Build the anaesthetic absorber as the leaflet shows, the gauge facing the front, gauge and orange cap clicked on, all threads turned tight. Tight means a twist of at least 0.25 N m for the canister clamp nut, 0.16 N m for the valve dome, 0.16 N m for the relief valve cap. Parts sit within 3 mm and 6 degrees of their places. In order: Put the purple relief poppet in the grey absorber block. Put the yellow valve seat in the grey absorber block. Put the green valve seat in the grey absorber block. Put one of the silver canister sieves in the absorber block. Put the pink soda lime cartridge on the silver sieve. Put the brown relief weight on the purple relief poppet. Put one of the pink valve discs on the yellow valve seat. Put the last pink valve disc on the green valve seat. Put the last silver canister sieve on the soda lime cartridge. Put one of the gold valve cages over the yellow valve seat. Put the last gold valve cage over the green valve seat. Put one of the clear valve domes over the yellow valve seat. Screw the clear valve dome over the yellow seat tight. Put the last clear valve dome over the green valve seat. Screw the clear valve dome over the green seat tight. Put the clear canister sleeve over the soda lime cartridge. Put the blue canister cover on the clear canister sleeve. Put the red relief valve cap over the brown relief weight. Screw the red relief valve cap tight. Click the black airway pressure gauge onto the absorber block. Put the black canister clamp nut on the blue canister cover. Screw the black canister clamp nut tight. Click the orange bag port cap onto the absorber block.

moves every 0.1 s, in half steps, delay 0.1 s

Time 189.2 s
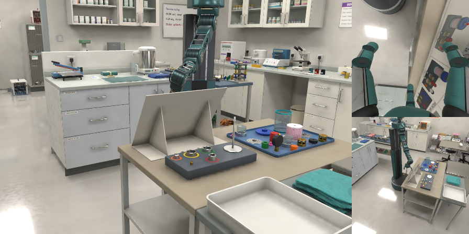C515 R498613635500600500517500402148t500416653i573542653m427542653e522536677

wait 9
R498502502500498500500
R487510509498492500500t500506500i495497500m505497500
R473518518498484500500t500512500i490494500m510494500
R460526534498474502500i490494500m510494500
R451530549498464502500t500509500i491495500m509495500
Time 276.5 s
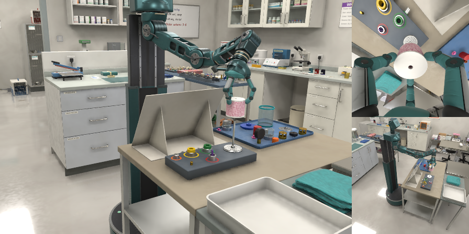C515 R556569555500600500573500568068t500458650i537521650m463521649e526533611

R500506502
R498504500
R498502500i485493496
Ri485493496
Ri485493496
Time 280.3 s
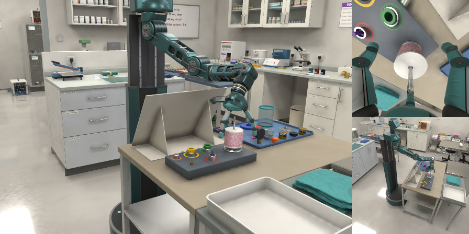C515 R556601555500600500573500568148t500417653i571541653m429541653e523541614

Rt500501500
R500498500
R500494500
R500488500
R500482500
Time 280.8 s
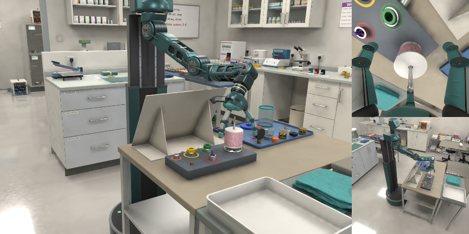C515 R556600555500600500573500568148t500416652i573542652m427542652e523541614

R500476500
R500470500
R500466500
R500462500
R500458500
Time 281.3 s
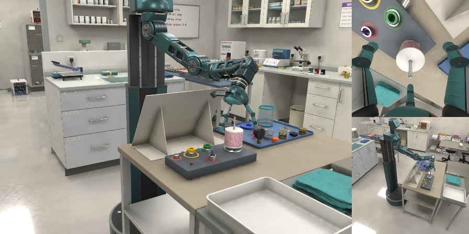C515 R556594555500600500573500568148t500416652i573542652m427542652e523541614

R500456500
R500454502
R500458502
R502462502500498500500
R504468504
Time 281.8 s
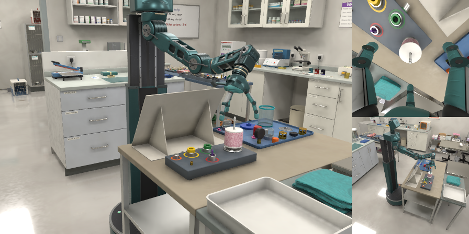C515 R556582555500600500573500568148t500416652i573542652m427542652e524538613

R508472508500496500500t500504500i497498500m503498500
R511478515500494500500t500509500i492495500m508495500
R515482521500492500500t500512500i490494500m511494500
R518490527500490500500t500510500i490494500m510494500
R522494531500488500500t500507500i490494500m510494500
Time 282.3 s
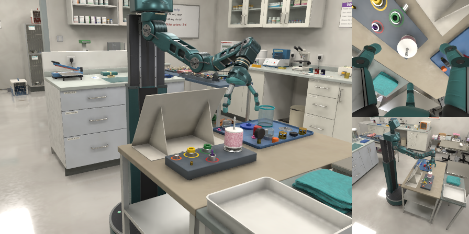C515 R559575558500600500570500572135t500424653i566538653m435538653e526538615

R526500536500486500500t500505500i490494500m510494500
R528504538500486500500t500505500i490494500m510494500
R530508542500486500500t500506500i490494500m510494500
R530510542500486500500t500507500i490494500m510494500
R532512542502484500500t500508500i490494500m510494500
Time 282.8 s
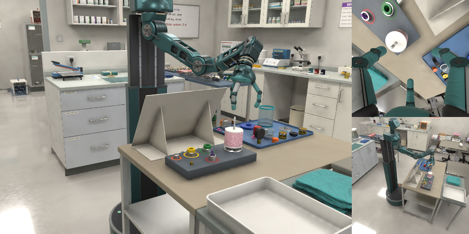C515 R566575568500600499561500580105t500434653i551530653m449529652e529542621

R532510540502484500500t500509500i490494500m510494500
R530512542500484500500t500509500i490494500m510494500
R530512542500484500500t500509500i490494500m510494500
R530512542500484500500t500508500i489494500m510494500
R530512540500486500500t500511500i489494500m510494500
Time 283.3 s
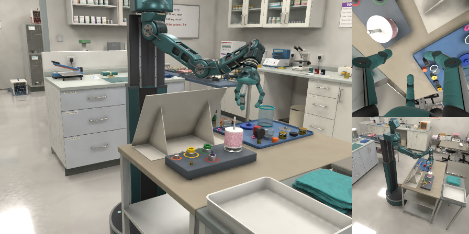C515 R574578579500600500548500588074t500447653i537521653m464521653e531546628

R532512542500486500500t500512500i489494500m511494500
R532512540500484500500t500512500i490494500m510494500
R530512542500484500500t500512500i495497500m505497500
R530512542500484500500t500513500i496498500m504498500
R530510542500484500500m501499500
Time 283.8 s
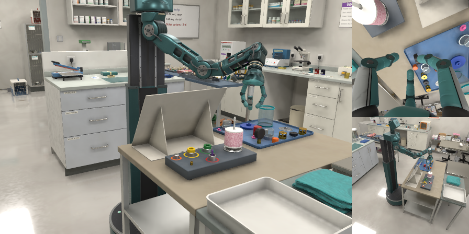C515 R582582590499600500535501594042t500464653i522513653m478513653e534548635

R530512542500484500500t500503499i494496498m506496498
R530512540500486500500t500502500i499500500m501500500
R530512540500486500500t500503499i498499499m502499499
R532510542502484498500t500507498i494497497m506497497
R532512542502484498500t500501500i501501500m499501500
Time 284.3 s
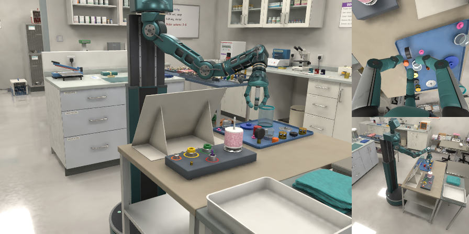C515 R590585601499600499522501598030t500474652i519511652m481511652e537549642

R530512540500484500500t500501501
R530512540500484500500
R530510542500486500500
R532512542500486500500m499501501
R532512542500484498500
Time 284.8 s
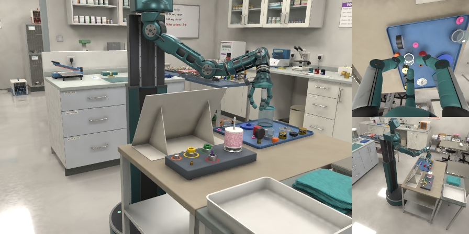C515 R598588612499600500507500600029t500476653i520511652m480511652e539548648

R530512542500484498500
R530512542500484500500
R530510540500486500500
R530512538500486500500
R526514536500486500500
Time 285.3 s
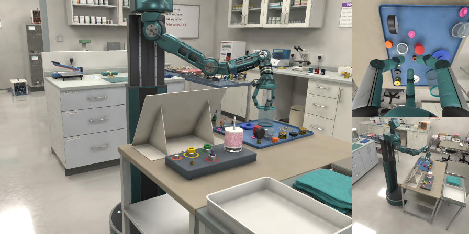C515 R607591623499600500493500600030t500477653i520512652m479512653e542545654

R524512533500486498500
R522512529500488498500
R519514525500492500500
R515516521500492500500
R513514517
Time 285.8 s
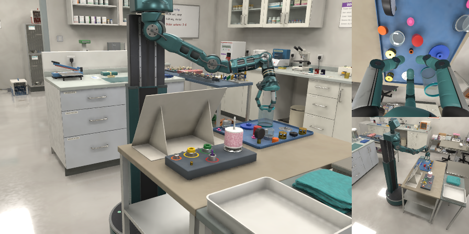C515 R613595632499600499482500598030t500477653i520512652m479512653e545542658

R509514513500496500500
R506514508500496500500
R502512504
hold
hold
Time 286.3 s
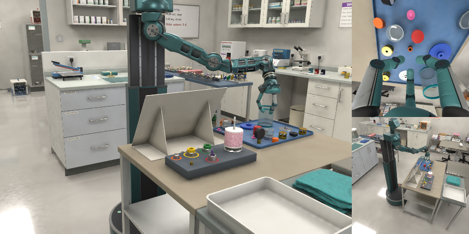C515 R615599635499600499478500598030t500477653i520512652m479512653e546540660

hold
R500506500e500508498
R500518500e500520500
R500534500e500536500
R500548498e500544500
R500556498e500546498
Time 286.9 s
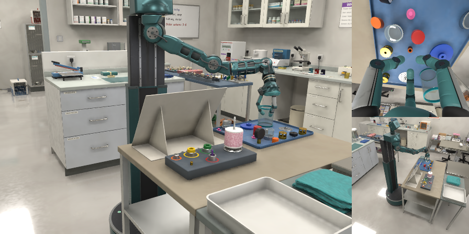C515 R615603635500600499478500598030t500477653i520512652m479512653e546544660

R500554500e500546500
R500548500e500546500
R500542500e498546500
R500530500e498546500
hold
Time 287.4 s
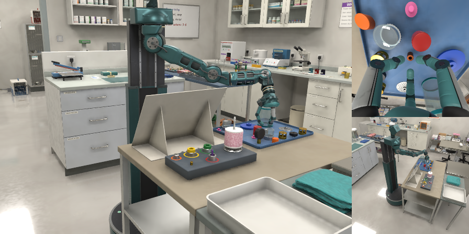C515 R615616635499600499478500598030t500477653i520512652m479512653e546557660

R500502500
hold
hold
hold
R500508500
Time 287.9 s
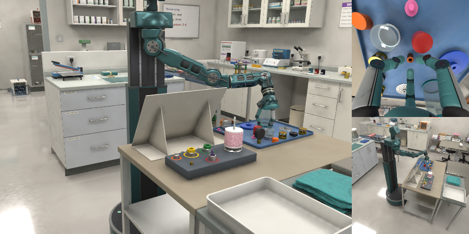C515 R615618635500600499478500598030t500477653i520512652m479512653e546560660

R498514500
R498518500
R500522500t500503500i499499501m503498500
R500520500t500506500i497498501m505497500
R500512500i496498500
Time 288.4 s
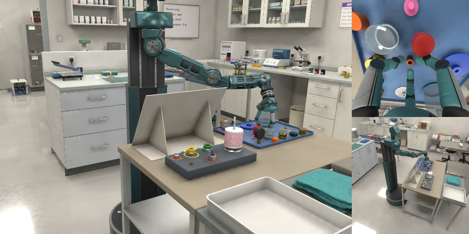C515 R615621635499600499478500598030t500477653i520512652m479512653e546560660

Rt500506500i495497500m505497500
R500502500t500506500i495497500m505497500
Rt500505500i495497500m505497500
Rt500501500i495497500m501499500
Rt500503498i496498498m504498498
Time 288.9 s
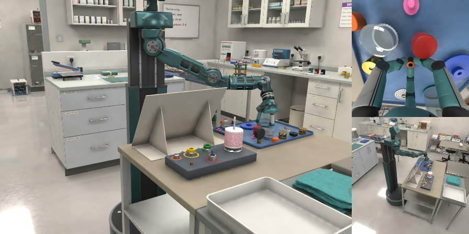C515 R615624635499600499478500598016t500485653i515509653m486508653e546560660

Rt500507496i492496495m508495495
Rt500509496i490494494m511493494
Rt500507497i492495496m509495496
R500498500m508495496
R500490500e498494500
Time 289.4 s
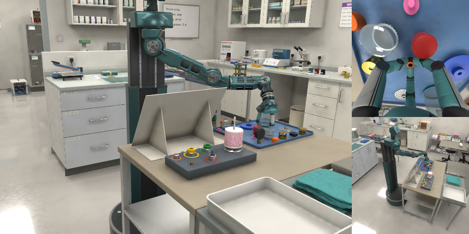C515 R615624635499600499478500598014t500486653i513508653m487508653e546560660

R500478500t500507497i492495496m509494495e498480500
R500464500i492495495e498468500
R498450500e498464500
R498450500m509494495e498462500
R498456500t500508497m509494495e500460500
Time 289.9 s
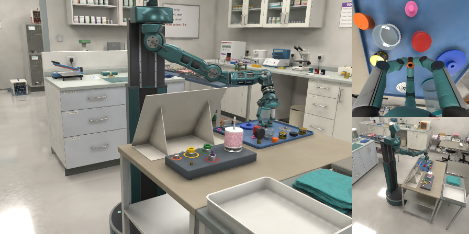C515 R615615635500600499478501598013t500486653i513508652m487508653e546554660

R500462500e500460500
R500462500e500462500
R500462500t500508496i491495496m510494495e500460500
R500460500e500460500
R500462500m510493494e500462500
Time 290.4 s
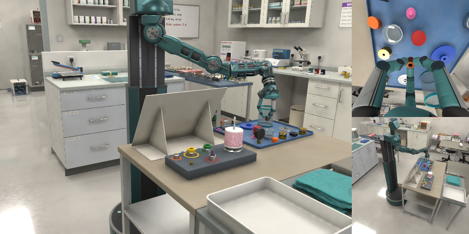C515 R615604635499600499478500598013t500486653i513508652m487508653e546543660

R500462500i490494495m510493494e500464500
R500466500e498464500
R500472500e500462500
R498484500t500509496m511493494e500468500
Rm511493494
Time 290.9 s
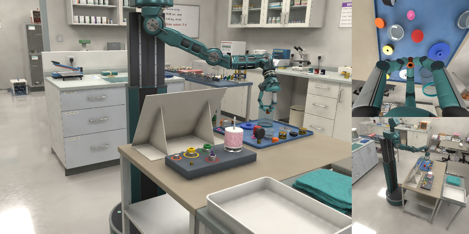C515 R615596635500600499478500598013t500486653i513508652m487508652e546533660

Ri490494494m511492493
hold
Rm511492494
hold
R500486496i490494495m511492494
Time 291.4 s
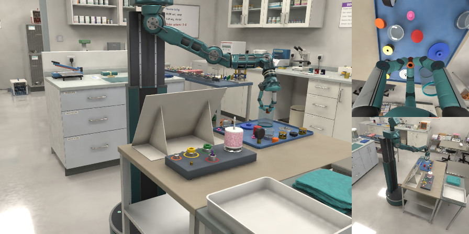C515 R615596635499600499478500598013t500486653i513508652m487508652e546532660

R500470492t500509495m511492494
R495458476m511492494
R489452453m511492494
R480456427t500509496m511492494
R471468406m511492494
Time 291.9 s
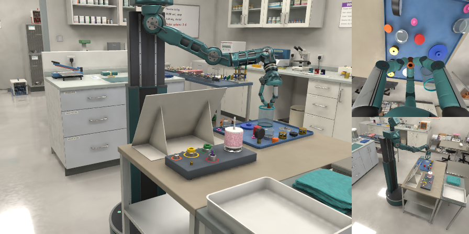C515 R614586628500600499478501598013t500486652i513508652m487508652e545532657

R466482396m511492494
R462490396m511492494
R458496397500502500500m511492494
R454500399m511492494
R450502401m511492494
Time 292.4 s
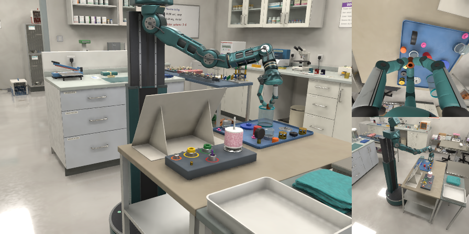C515 R604583600499600500479500598013t500486652i513508652m487508652e540535643

R447502405m511492494
R441502406m511492494
R439502406m511492494
R435502410m511492494
R431502412m511492494
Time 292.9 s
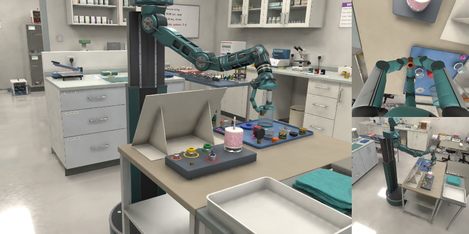C515 R589584575500600500479500598013t500486652i513508652m487508652e532537629

R429502416m511492494
R425502417m511492494
R420502421m511491494
R418502425m511491494
R416502429500502500500m511491494
